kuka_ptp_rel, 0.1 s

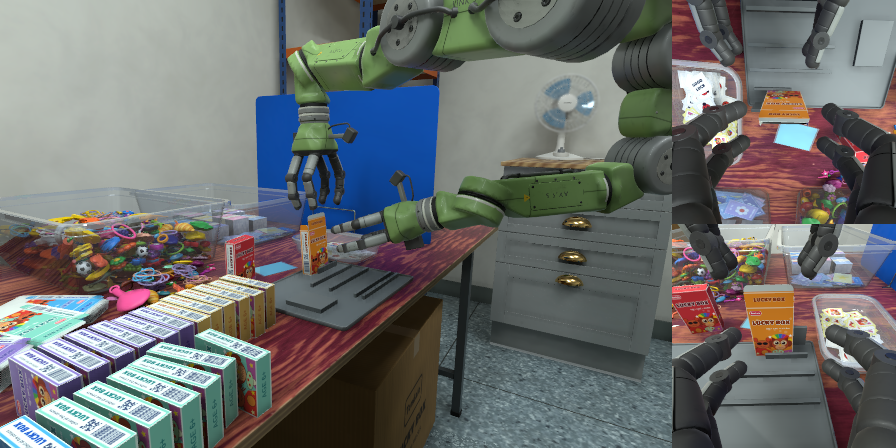R joints -41 -29 15 99 100 51 -28, 481 -58 90, 94 -1 -33, 0 -100 1, 76, tips 18 -46 147, 18 46 147, -18 46 147, -18 -46 146. L joints -26 22 60 14 44 -123 -21, 554 -41 152, -6 0 -100, 0 100 0, 67, tips 18 42 146, 18 -42 146, -18 -42 146, -18 42 147. Torso joints 668. Base. Camera 98 622 269, 52 -83 -20, -85 -53 1

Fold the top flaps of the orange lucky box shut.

R: PTP_REL {A1 0.12, A2 1.91, A3 -1.13, A4 -2.18, A5 -2.80, A6 -0.74, A7 3.38}
R: GRIP(75.7)
L: PTP_REL {A1 0.00, A2 0.40, A3 -0.49, A4 -0.28, A5 -0.11, A6 0.29, A7 -0.24}
L: GRIP(67.7)
SET_torso({t1 1.2})
